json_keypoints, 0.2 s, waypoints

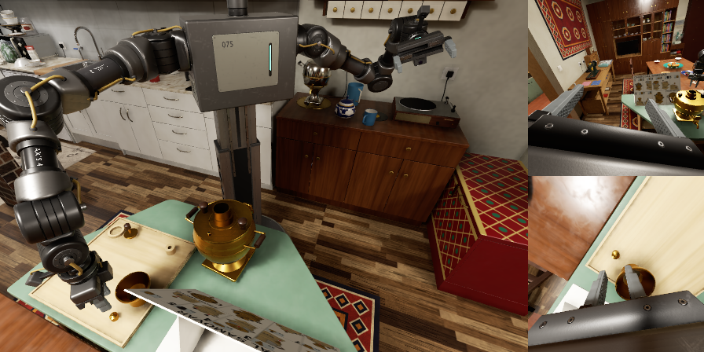R 529 -525 104, -1 -1 -100, -99 -14 1, 32. L 445 398 556, 80 -58 -15, -59 -72 -37, 110. Base. Camera 956 -260 713, -75 28 -60, 36 93 -1
{"right": {"points": [529.9, -524.2, 224.5, 554.7, -521.4, 104.3, 503.6, -528.5, 104.7]}, "left": {"points": [348.5, 466.8, 574.6, 406.8, 350.8, 532.4, 483.1, 444.5, 580.4]}, "base": [0.0, 0.0, 0.000]}

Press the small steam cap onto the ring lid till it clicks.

{"right": {"points": [528.3, -534.0, 201.8, 553.6, -528.5, 81.9, 503.1, -539.6, 81.8]}, "left": {"points": [347.5, 467.9, 575.1, 405.8, 351.9, 532.9, 482.1, 445.7, 580.9]}}
